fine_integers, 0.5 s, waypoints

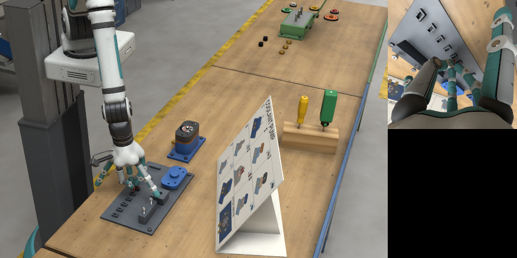R 373 -360 53, 14 -1 -99, 13 99 0, 3, tips 0 -8 145, 101 -33 139, 7 8 146, -6 8 146, -102 -33 138. Base. Camera 853 -1444 1020, -22 81 -55, 96 28 3
37295,-36034,5317,1891,29954,-75,295,0,-810,14544,10132,-3302,13884,663,785,14594,-647,768,14585,-10203,-3330,13841,0,0,0

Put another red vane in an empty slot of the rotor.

39392,-29315,10713,-181,30015,36,0,0,-309,14243,9477,-3052,14277,258,302,14282,-247,369,14286,-9244,-2992,14372,2,-3,1
